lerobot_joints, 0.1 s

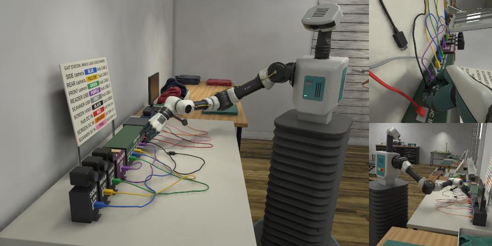R joints 13 57 84 52 -41 -50, 536 -618 853, 36 -56 -75, 84 54 1, 3, tips 20 38 122, 15 66 126, 7 45 63, -10 44 55, -22 42 51. Torso joints 283. Base. Camera 1481 284 1325, -78 -56 -28, -59 81 2
{"j1.pos": 13.2, "j2.pos": 57.0, "j3.pos": 84.0, "j4.pos": 51.8, "j5.pos": -41.3, "j6.pos": -50.3, "grip.pos": 3, "thumb_x.pos": 20.4, "thumb_y.pos": 38.0, "thumb_z.pos": 122.3, "index_x.pos": 15.3, "index_y.pos": 66.3, "index_z.pos": 126.4, "middle_x.pos": 6.9, "middle_y.pos": 44.8, "middle_z.pos": 62.6, "ring_x.pos": -9.8, "ring_y.pos": 43.5, "ring_z.pos": 55.4, "little_x.pos": -22.4, "little_y.pos": 42.3, "little_z.pos": 50.9, "t1.pos": 282.7, "forward.pos": 0.0, "left.pos": 0.0, "turn_left.pos": 0.0}

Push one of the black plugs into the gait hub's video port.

{"j1.pos": 12.0, "j2.pos": 58.3, "j3.pos": 84.0, "j4.pos": 53.1, "j5.pos": -40.5, "j6.pos": -50.7, "grip.pos": 0, "thumb_x.pos": 20.2, "thumb_y.pos": 69.1, "thumb_z.pos": 105.3, "index_x.pos": 23.5, "index_y.pos": 22.5, "index_z.pos": 103.6, "middle_x.pos": 6.8, "middle_y.pos": 44.6, "middle_z.pos": 63.2, "ring_x.pos": -9.9, "ring_y.pos": 43.7, "ring_z.pos": 55.2, "little_x.pos": -21.6, "little_y.pos": 41.9, "little_z.pos": 50.3, "t1.pos": 282.8, "forward.pos": -0.1, "left.pos": 0.1, "turn_left.pos": 0.0}
